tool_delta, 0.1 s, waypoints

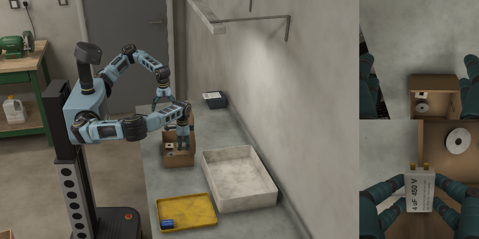R -9 1081 1465, 0 100 -1, -10 1 100, 30, tips 18 -23 130, 19 24 131, -19 23 131, -19 -23 131. L -114 1052 1807, 0 100 0, 100 0 9, 112, tips 19 66 131, 19 -66 131, -19 -66 131, -19 67 131. Base. Camera 1222, -1 53 85, 100 2 0

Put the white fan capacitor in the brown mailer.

R501591499499500500486t500515495i500476491m500477491r500522491 L500500500500500499500t500500500i500500500m500500500r500500500 B500500500
